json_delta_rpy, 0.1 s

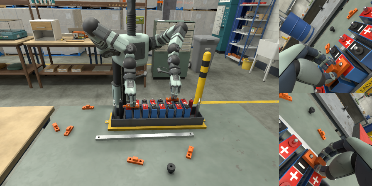R 541 -283 142, 2 -1 -100, 87 -49 2, 12, tips 13 27 105, 20 52 105, 6 52 105, -8 36 47. L 596 -58 144, 12 -7 -99, -85 51 -14, 13, tips 13 -26 105, 20 -52 105, 5 -51 106, -9 -36 47. Base. Camera 1135 -635 572, -74 49 -47, 54 84 2

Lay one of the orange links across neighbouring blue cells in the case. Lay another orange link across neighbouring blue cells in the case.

{"right": {"position": {"x": -0.1, "y": 0.1, "z": 3.5}, "grip": 0.21, "thumb": {"thumb_x": 0.0, "thumb_y": -2.6, "thumb_z": 0.4}, "index": {"index_x": 0.0, "index_y": 2.9, "index_z": 0.0}, "middle": {"middle_x": 0.0, "middle_y": 2.4, "middle_z": 0.0}}, "left": {"position": {"x": 0.3, "y": -0.2, "z": 4.5}, "grip": 0.20, "thumb": {"thumb_x": 0.0, "thumb_y": 2.7, "thumb_z": 0.4}, "index": {"index_x": 0.0, "index_y": -2.4, "index_z": 0.0}, "middle": {"middle_x": 0.0, "middle_y": -2.4, "middle_z": 0.0}}}
